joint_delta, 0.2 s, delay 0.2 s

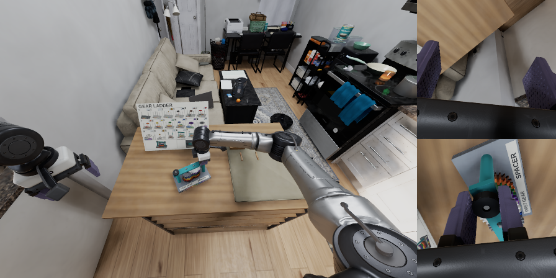R joints 56 46 -66 97 67 -91 -19, 526 -268 138, 0 0 -100, -91 42 0, 28. L joints 96 29 -86 85 95 -97 56, 585 137 376, 0 0 -100, 0 100 0, 94. Torso joints 466. Base. Head -40 50. Camera 219 -49 751, 49 -41 -77, -64 -77 0

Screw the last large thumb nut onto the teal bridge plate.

R458485565497472466958472 L500499500499500500500500 E500500
